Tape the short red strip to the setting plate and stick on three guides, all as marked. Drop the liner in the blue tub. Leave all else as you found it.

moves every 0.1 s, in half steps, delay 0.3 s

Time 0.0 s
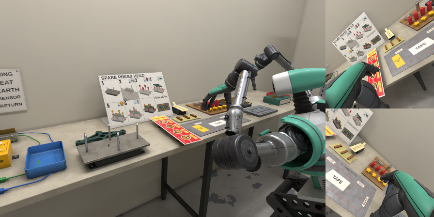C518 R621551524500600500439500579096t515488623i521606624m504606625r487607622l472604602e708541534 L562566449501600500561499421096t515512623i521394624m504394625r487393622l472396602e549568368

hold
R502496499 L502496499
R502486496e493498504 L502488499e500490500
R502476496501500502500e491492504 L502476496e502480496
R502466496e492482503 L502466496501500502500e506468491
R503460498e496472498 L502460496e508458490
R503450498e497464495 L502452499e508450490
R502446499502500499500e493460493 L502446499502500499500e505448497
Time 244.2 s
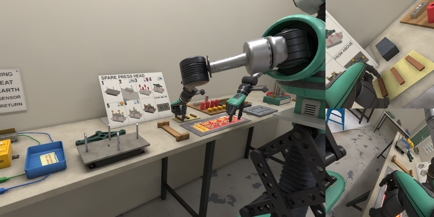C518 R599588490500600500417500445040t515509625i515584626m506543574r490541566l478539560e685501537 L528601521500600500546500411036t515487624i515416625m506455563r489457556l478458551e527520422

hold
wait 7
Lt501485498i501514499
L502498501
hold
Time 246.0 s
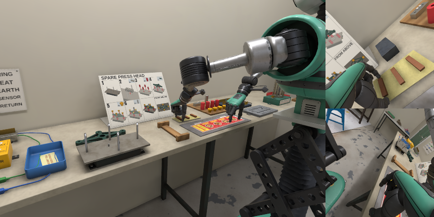C518 R599588490500600500417500445040t515509625i515584626m506543574r490541566l478539560e685501537 L528601521500600500546500411036t515487624i515417626m506455563r489457556l478458551e527520422

Lt500503500i499500500m500500506r500502505l501502505
Lt500504500m500500506
L501500498500500500500t500503500m500500505r500500502l500500502
Li500499500m500500504r500500502l500500502
Lt500497500i501502500r500500504l500500503
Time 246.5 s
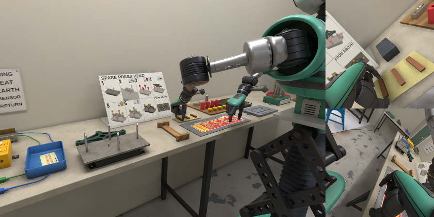C518 R599588490500600500417500445040t515509625i515584626m506543574r490541566l478539560e685501537 L528600521500600500546500411036t515488625i515418626m506457570r490460562l479460556e527520422

Lt500495500i500504500
hold
Lt500496500i500505500
Lt500497500i500505500
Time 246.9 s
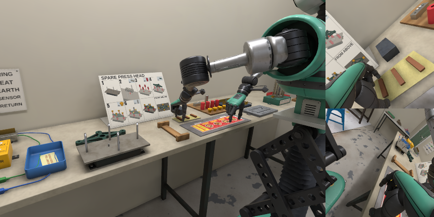C518 R599588490500600500417500445040t515509625i515584626m506543574r490541566l478539560e685501537 L528601521500600500546500411037t515489625i515418626m506456574r490460565l478461559e527520422

Lt500497500i500501500
Lt500499500i500502500
Lt501495499i501506499m500500499r500500499l501500499
Lt500490498i501511498m500500497r500500497l501500497
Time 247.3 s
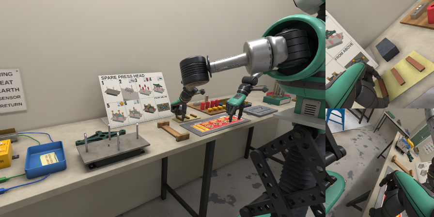C518 R599588490500600500417500445040t515509625i515584626m506543574r490541566l478539560e685501537 L528601521500600500546500411030t515485624i515423626m506456574r490459566l479461559e527520422

Lt501488498i502513498
Li501512498m500500497r500500497
Lt501487498i501513498m500500497r500500497l501500498
Lm500500497l501500498
Lm500500497r500500497l500500498
Lm500500497r500500497l500500498
hold
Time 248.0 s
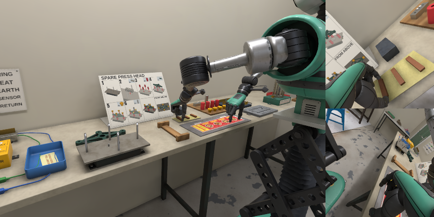C518 R599588490500600500417500445040t515509625i515584626m506543574r490541566l478539560e685501537 L528601521500600500546500411029t515484624i515424625m506456571r490460562l479461556e527520422

L500490500m500500497r500499497l500499498
L500476500
L500456500m500500497l500499498
L501440498e489470491
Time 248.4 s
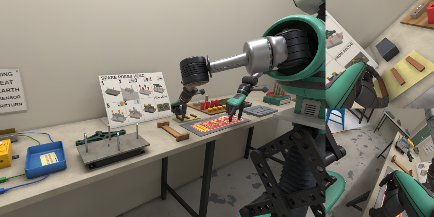C518 R599588490500600500417500445040t515509625i515584626m506543574r490541566l478539560e685501537 L528601521500600500546500411029t515484624i515424625m506456567r490460559l479461554e527520422

L504430495500510500500m500499498r500499499l500499499e486460483
L508432494500530500500
L518442491498548499500
L525448489498556499500r499499499
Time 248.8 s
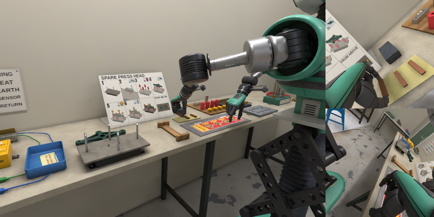C518 R599588490500600500417500445040t515509625i515584626m506543574r490541566l478539560e685501537 L528591521500600500546500411029t515484624i515424625m506456564r490459557l478459552e525514419

L534456484500560500500
L544466479500564500500
L549480476500568500500
L553494474500568500500
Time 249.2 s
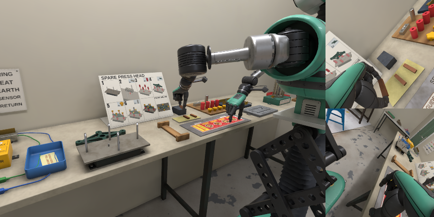C518 R599588490500600500417500445040t515509625i515584626m506543574r490541566l478539560e685501537 L531581520500600500521500402029t515484624i515424625m506455563r490458556l478459551e523509415

L556514474498568499500
L553532474498568499500
L548546478498566499500
L541560482500564500500e511532527
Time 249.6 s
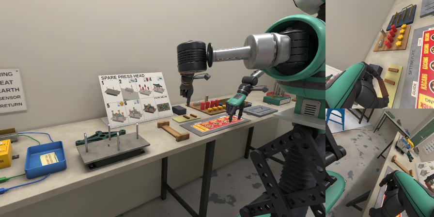C518 R599588490500600500417500445040t515509625i515584626m506543574r490541566l478539560e685501537 L541576515500600501476500403029t515484624i515424625m506455563r490457556l478459551e522508412

L531570485500560500500
L522578490500556500500
L514566493500542500500
L507536498500524500500
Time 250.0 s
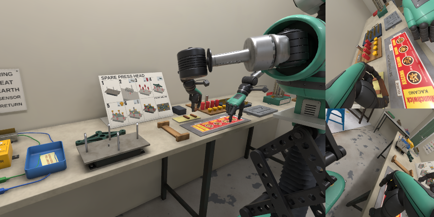C518 R599588490500600500417500445040t515509625i515584626m506543574r490541566l478539560e685500537 L551586510500600500432500427029t515484624i515424625m506455563r490457556l478459551e524515417

hold
hold
hold
hold
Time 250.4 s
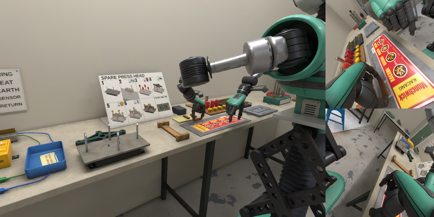C518 R599588490500600500417500445040t515509625i515584626m506543574r490541566l478539560e685501537 L553597509501600500416500445029t515484624i515424625m506455563r490457556l478459551e527520421

hold
L498500499
L498500499
hold
L500500500
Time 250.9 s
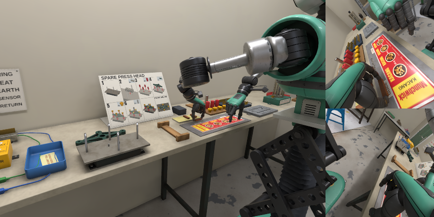C518 R599588490500600500417500445040t515509625i515584626m506543574r490541566l478539560e685501537 L553597509500600500416500446029t515484624i515424625m506455563r490457556l478459551e527520421

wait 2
L503510500502496501500
L506520500502494501500
L507524498
L503518500
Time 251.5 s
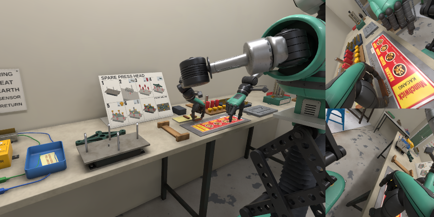C518 R599588490500600500417500445040t515509625i515584626m506543574r490541566l478539560e685501537 L553597509500600500416500446029t515484624i515424625m506455563r490457556l478459551e527521421

L500512500
hold
L500500500
hold
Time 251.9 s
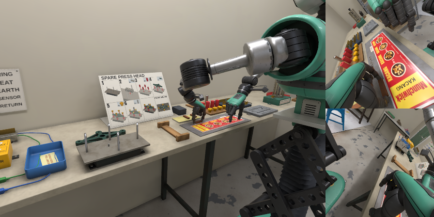C518 R599588490500600500417500445040t515509625i515584626m506543574r490541566l478539560e685501537 L554601509500600500417500444029t515484624i515424625m506455563r490457556l478459551e527522421

hold
L500502500
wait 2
Lt500494499i501506499
Lt500499500i500501500
Lt500501500i500499500
Lt500501500i500498500
Lt500501500i500497500
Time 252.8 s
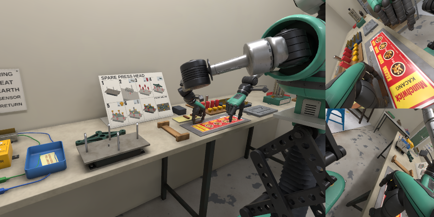C518 R599588490500600500417500445040t515509625i515584626m506543574r490541566l478539560e685501537 L554602509500600501418500443030t515484624i515424625m506455563r490457556l478459551e528522421

Lt500502500i500496500
Lt500506500i500492500m500501504r500500503l500500502
Lt500507500i500491500m500501506r500501504l500501503
Lt500506500i500492500m500500507r500502507l501503504
Lt500502500i500494500m500500506l501502505
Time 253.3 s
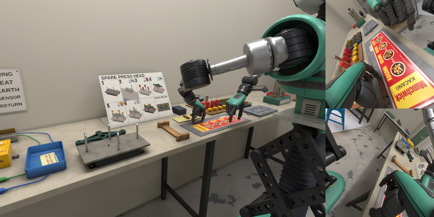C518 R599588490500600500417500445040t515509625i515584626m506543574r490541566l478539560e685501537 L554602509500600501418500443035t515488624i515420625m506455563r490458556l478459551e528522421

Lt500499500m500500505r500500504l500500503
Lm500501504r500500502l500500503
Lt500498500i500501500m500500503r500500503l500500503
Lt500494500i500506500m500500501r500501502l501500502
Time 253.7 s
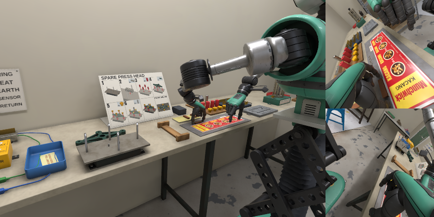C518 R599588490500600500417500445040t515509625i515584626m506543574r490541566l478539560e685501537 L554602509500600500418500443044t515493624i515412625m506456572r490459563l478461557e528522421

Lt501490500i501511500m500500498r500500499l501500499
L500500500t501488500i501513500m500500497r500500497
L500488500t501493500i501509500m500500497l501500497
L498478499t500495500m500500497r500500497
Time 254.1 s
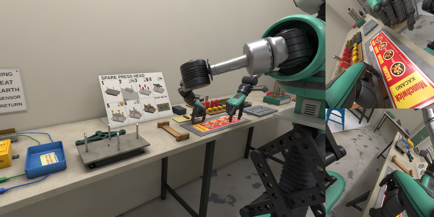C518 R599588490500600500417500445040t515509625i515584626m506543574r490541566l478539560e685501537 L554602509500600500417500443040t515490624i515414625m506456574r490460566l478461559e528522421

L500470500t500501500i500498500m500500497r500500497l500500498e493480496
L500476497m500500499r500499499
L486482491m500500501r500500501l500500501
L473492480t500506500i500496500m500500503r500500503l500500502
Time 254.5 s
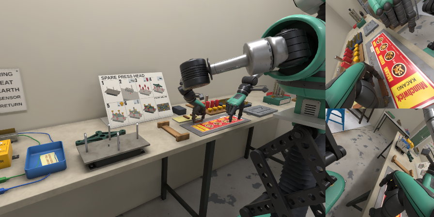C518 R599588490500600500417500445040t515509625i515584626m506543574r490541566l478539560e685501537 L554598509500600500418500443030t515484624i516421625m506456570r490460562l479461556e527521421

L459498474l500500503
L461504472t500503500i500499500m500500504r500500502
L471510481t500503500i500498500r500500502
L491516492r500500502l501500501
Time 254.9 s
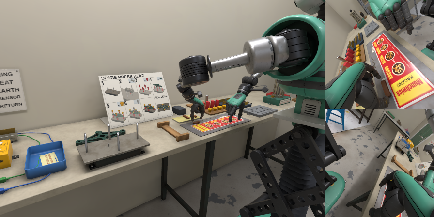C518 R599588490500600500417500445040t515509625i515584626m506543574r490541566l478539560e685500537 L550596506500600501417500443036t515488624i515417625m506456571r490460563l478461557e525519417

L500520500l501500501
L502522501
L500514500
hold
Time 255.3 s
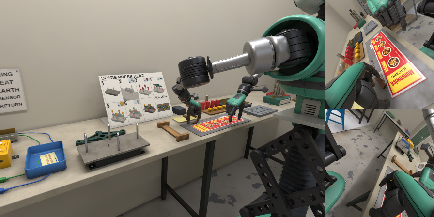C518 R599588490500600500417500445040t515509625i515584626m506543574r490541566l478539560e685500537 L546598503500600500418500443040t515491624i515416625m506457574r490460565l479461559e525520415

hold
L500500500
hold
L500502500
L500506500
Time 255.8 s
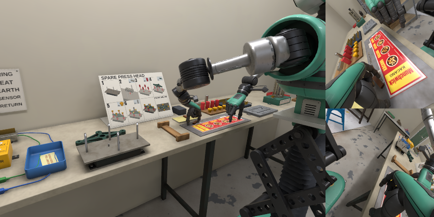C518 R599588490500600500417500445040t515509625i515584626m506543574r490541566l478539560e685500537 L546601503500600500417500443040t515491624i515415625m506457574r490460566l479461559e526521416

L500508500
hold
hold
Lt499500500i499500500
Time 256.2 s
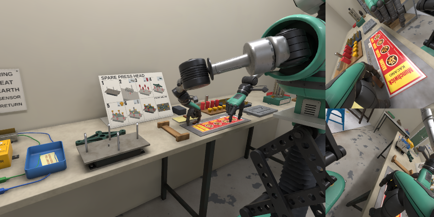C518 R599588490500600500417500445040t515509625i515584626m506543574r490541566l478539560e685500537 L546602504500600500418500443040t516491624i516416625m506457574r490460566l479461559e526522416

hold
Lt499499500
L500502500
hold
hold
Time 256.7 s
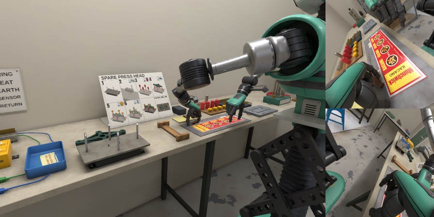C518 R599588490500600500417500445040t515509625i515584626m506543574r490541566l478539560e685500537 L546602504500600501417500443040t515492624i515416625m506457574r490460566l479461559e526522416

L500500500i500499501
L500496500
L500492500
L500486500
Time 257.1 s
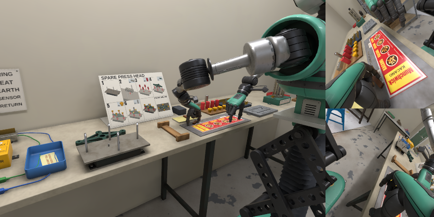C518 R599588490500600500417500445040t515509625i515584626m506543574r490541566l478539560e685500537 L546602504500600500417500443040t515491624i515416625m506457574r490460566l479461559e526522416

Li500501499
hold
hold
hold
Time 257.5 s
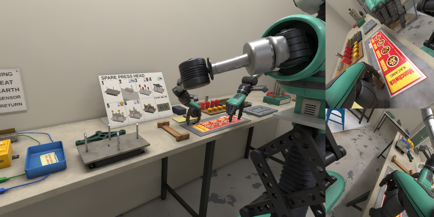C518 R599588490500600500417500445040t515509625i515584626m506543574r490541566l478539560e685500537 L546600504500600500418500443040t515491624i515415626m506457574r490460566l479461559e526521416

hold
L501486498500498500500
L503474500500496500500
L505476507500484500500e492482494
L507490511500472500500
L510498513500466500500
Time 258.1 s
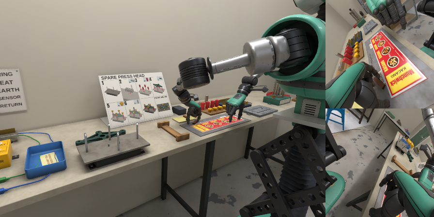C518 R599588490500600500417500445040t515509625i515584626m506543574r490541566l478539560e685500537 L546597504500600500418500442040t515491624i515416625m506457574r490460566l479461559e525520415

L510498513500464500500
L508498515500464500500
L507500514500464500500
L507506511500470500500
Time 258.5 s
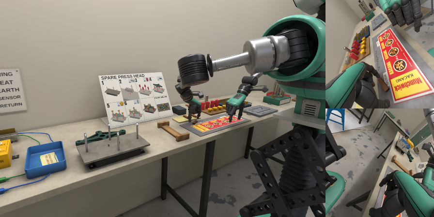C518 R599588490500600500417500445040t515509625i515584626m506543574r490541566l478539560e685501537 L548596506500600500430500429040t515491624i515416625m506457574r490460566l479461559e524518414

L506508508500478500500
L503506505500488500500
L503502503
hold
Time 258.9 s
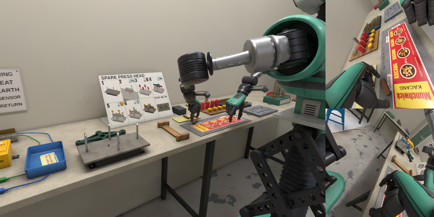C518 R599588490500600500417500445040t515509625i515584626m506543574r490541566l478539560e685501537 L549597508500600500449500414040t515491624i515416625m506457574r490460566l479461559e524516413

hold
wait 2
L500508500t500498500i500502500
L502516501501502498500t501496500i501505500m500500499e502502507
L502518501t500498500i500502500m499500500
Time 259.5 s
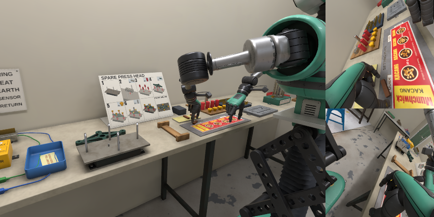C518 R599588490500600500417500445040t515509625i515584626m506543574r490541566l478539560e685501537 L549597509500600500451500413040t515491624i515416625m506457574r490460566l479461559e524516413

L500514500m499500500
L500508500t500501500m500500501
Lm501500500
hold
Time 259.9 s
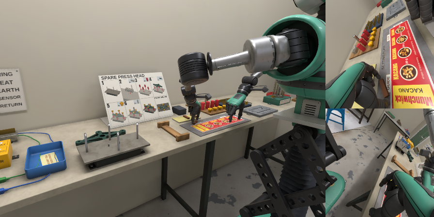C518 R599588490500600500417500445040t515509625i515584626m506543574r490541566l478539560e685501537 L549600509500600500450500413035t515488624i515419625m506457574r490460566l479461559e524517415

hold
hold
hold
L501500498
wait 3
Lt500495500i500505500
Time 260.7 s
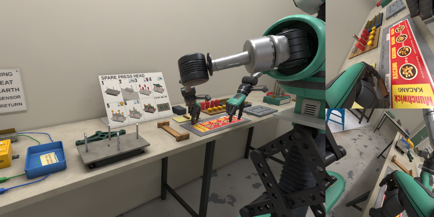C518 R599588490500600500417500445040t515509625i515584626m506543574r490541566l478539560e685501537 L550601509500600500450500413037t515489624i515418625m507457574r490460566l479461559e524517415

hold
Li500505500
Lt500496500i500505500
Lt500499500i500502500
Lt501494499i501506499m500500499r500500499l500500499
Lt501489499i502510499m500500497r500500497l500500497
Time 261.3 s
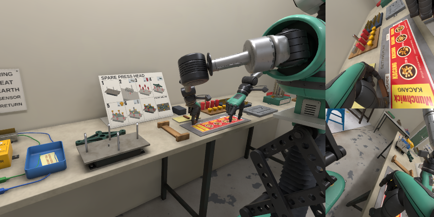C518 R599588490500600500417500445040t515509625i515584626m506543574r490541566l478539560e685501537 L550601509500600500450500413031t515485624i515423625m507457574r490460566l479461559e524517415

Lt501487498i502511498
Lt500487498i501512498m500500497r500500497
Lm500500497r500500497l501499498
Lm500500497l501499498
Lt501487498m500500497r500500497l501499498
Lm500500497r500500497l500500498
L502498501
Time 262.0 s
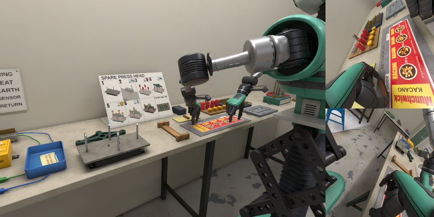C518 R599588490500600500417500445040t515509625i515584626m506543574r490541566l478539560e685501537 L550601509500600500450500413029t515484624i515424625m507456570r490460562l479460556e524517415

L502492501502502501500m500500497r500499497l500500498
L504488501500506503500
L507488501499518502500
L510494501500530500500m500499498r500499499l500499499
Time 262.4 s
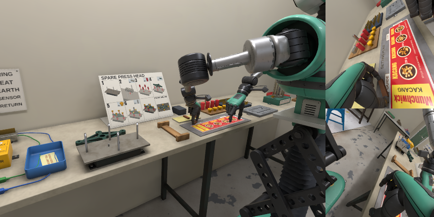C518 R599588490500600500417500445040t515509625i515584626m506543574r490541566l478539560e685501537 L550601509500600500450500413029t515484624i515424625m507456566r490460559l479460553e524517415

L511498499500536500500
L511500499500536500500
L513498500498536499500r499499499l500499499
L513500500498536499500
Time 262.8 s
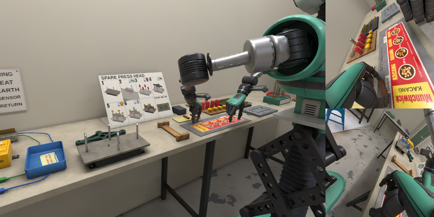C518 R599588490500600500417500445040t515509625i515584626m506543574r490541566l478539560e685501537 L551599509500600501438500422029t515484624i515424625m507456564r490458557l478459552e525518416

L510504498500528500500
L507506498500520500500
L503504500500510500500
L502502501
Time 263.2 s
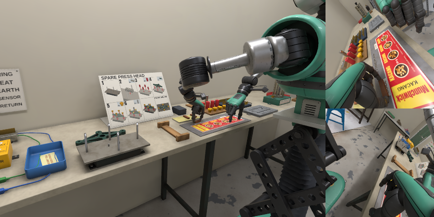C518 R599588490500600500417500445040t515509625i515584626m506543574r490541566l478539560e685501537 L553599509500600500422500437029t515484624i515424625m507455563r490458556l478458551e526520420

hold
hold
hold
L500502500
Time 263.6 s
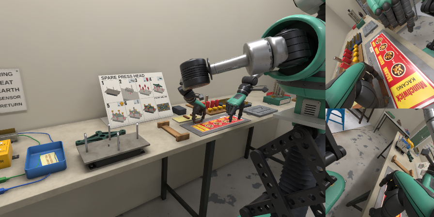C518 R599588490500600500417500445040t515509625i515584626m506543574r490541566l478539560e685501537 L554600509500600500417500445029t515484624i515424625m507455563r490458556l478458551e527522421

L498504499
L498506499
L498506499
hold
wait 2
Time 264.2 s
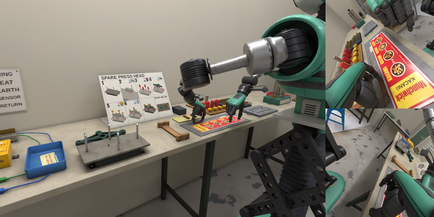C518 R599588490500600500417500445040t515509625i515584626m506543574r490541566l478539560e685501537 L554601509500600500417500444029t515484624i515424625m507455563r490458556l478458551e527522421

Lt501494499i501506499
Lt499500500i500501500
Lt500501500i500499500
Lt500502500i500498500
Lt500502500i500498500
Lt500503500i500497500
Lt500505500i500495500m500501504r500500503l500502503
Lt500504500i500495500m500500506r500501504l500501503
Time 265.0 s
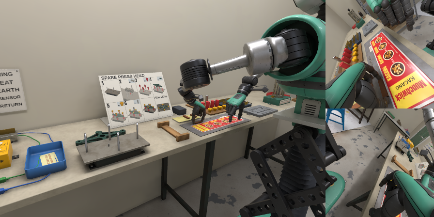C518 R599588490500600500417500445040t515509625i515584626m506543574r490541566l478539560e685501537 L554601509500600500417500444033t515486624i515422625m507455563r490458556l478458551e527522421

Lm500500507r500502507l501502506
Lm500500506l501500504
Lm500501505r500500504l500500503
Lr500500502l500500502
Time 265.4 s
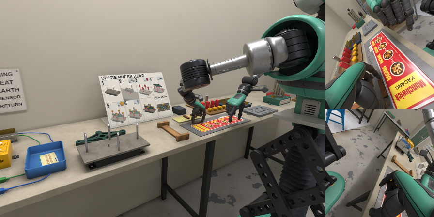C518 R599588490500600500417500445040t515509625i515584626m506543574r490541566l478539560e685501537 L554601509500600500417500444038t515490624i515417625m507456566r490458558l478459553e527522421

Lm500500502r500500502
Lr500500502
Lr500500502l501500501
hold
